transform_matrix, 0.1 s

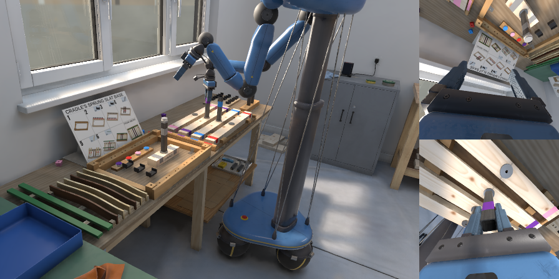R 517 93 171, 0 0 -100, 89 -46 0, 30. L 386 476 401, 44 37 -82, -65 76 0, 94. Base. Camera -824 1576 790, 60 -68 -41, -73 -68 7
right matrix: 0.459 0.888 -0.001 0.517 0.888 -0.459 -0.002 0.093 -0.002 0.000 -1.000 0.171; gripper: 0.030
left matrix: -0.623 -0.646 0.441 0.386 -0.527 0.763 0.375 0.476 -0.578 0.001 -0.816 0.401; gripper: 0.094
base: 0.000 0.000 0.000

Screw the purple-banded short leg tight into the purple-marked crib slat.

right matrix: 0.686 0.728 -0.001 0.516 0.728 -0.686 -0.002 0.092 -0.002 0.000 -1.000 0.171; gripper: 0.044
left matrix: -0.623 -0.646 0.440 0.386 -0.526 0.763 0.375 0.475 -0.578 0.002 -0.816 0.401
